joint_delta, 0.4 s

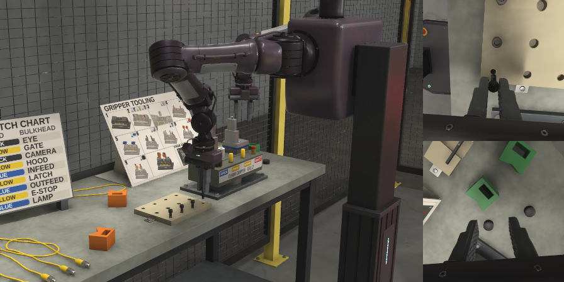R joints 105 42 -122 82 -70 14 -6, 551 -290 161, 0 0 -100, -70 -71 0, 38. L joints 91 54 -122 122 -62 -16 64, 345 214 56, 0 0 -100, 100 0 0, 12. Torso joints 843. Base. Camera -726 1569 657, 59 -77 -25, -79 -61 1

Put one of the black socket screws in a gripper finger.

R498499499498502500499500 L629472569593385626614488 T501 B500500500
